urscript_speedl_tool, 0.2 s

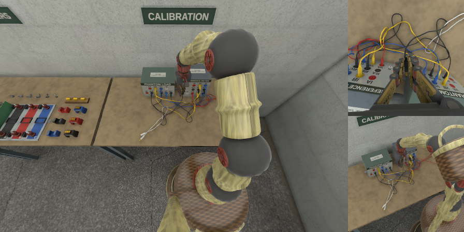R 54 733 575, -1 100 0, -97 -1 -26, 10. Base. Camera 925, 0 88 47, 100 0 0

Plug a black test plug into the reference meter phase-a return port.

speedl(in_tool([-0.024, -0.256, 0.017, 0.00, -0.01, 0.57]), a=5)
rq_move(254)
set_base([0.000, 0.000, 0.00])
